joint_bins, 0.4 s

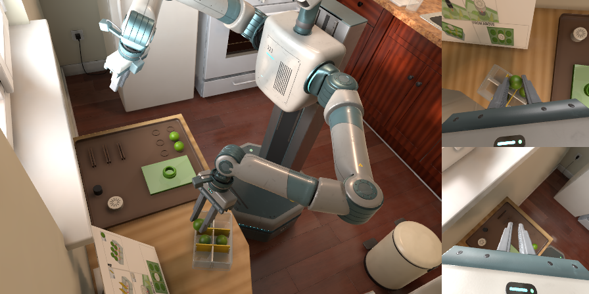R joints 121 10 -109 71 -79 102 117, 707 -119 364, 18 -39 -90, -90 -44 1, 17. L joints 90 54 -90 111 -110 81 65, 656 319 123, 35 6 -93, 11 -99 -2, 36. Torso joints 617. Base. Camera 945 699 1041, -43 -50 -75, -83 55 11

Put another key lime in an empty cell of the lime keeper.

128 128 128 128 128 128 128 33 118 135 129 109 126 117 120 67 128 128 128 128
